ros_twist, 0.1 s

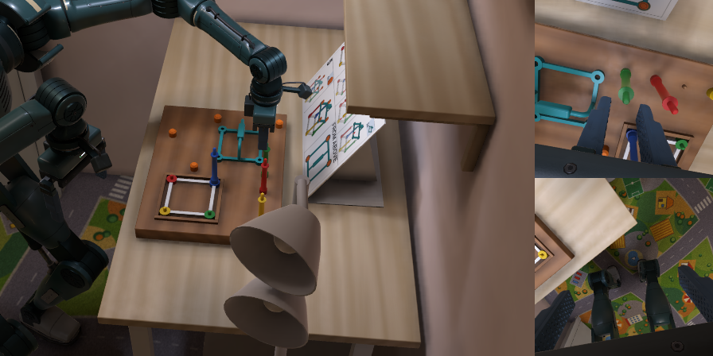R 412 -59 316, 0 0 -100, 0 -100 0, 110. L 548 385 154, 0 0 -100, 42 -91 -1, 28. Base. Camera 1065 -677 1262, -29 63 -72, 88 47 5

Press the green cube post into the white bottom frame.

right_twist: {linear: {x: 0.000, y: 0.000, z: 0.000}, angular: {x: 0.00, y: 0.00, z: 0.00}}
right_gripper: {position: 0.110}
left_twist: {linear: {x: 0.026, y: 0.010, z: -0.034}, angular: {x: 0.00, y: 0.00, z: 0.00}}
left_gripper: {position: 0.028}
cmd_vel: {linear: {x: 0.000, y: 0.000}, angular: {z: 0.00}}
